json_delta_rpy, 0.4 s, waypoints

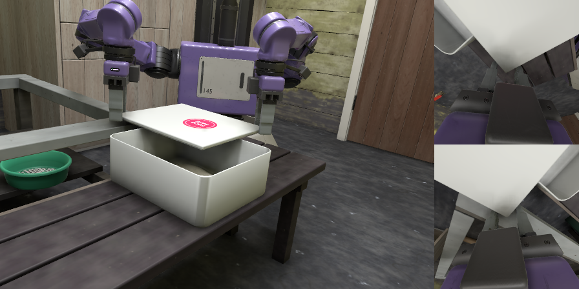R 585 -310 416, 0 -2 -100, 100 -1 0, 41. L 620 32 416, 0 2 -100, -100 -1 0, 40. Camera 1410 -181 640, -94 13 -33, 10 99 9

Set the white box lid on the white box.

{"right": {"position": {"x": -0.1, "y": 3.4, "z": 0.6}, "rotation": {"roll": 0.7, "pitch": 0.0, "yaw": 0.5}, "grip": 0.79}, "left": {"position": {"x": -1.0, "y": -3.2, "z": 0.1}, "rotation": {"roll": -0.7, "pitch": 0.1, "yaw": 0.0}, "grip": 0.78}}
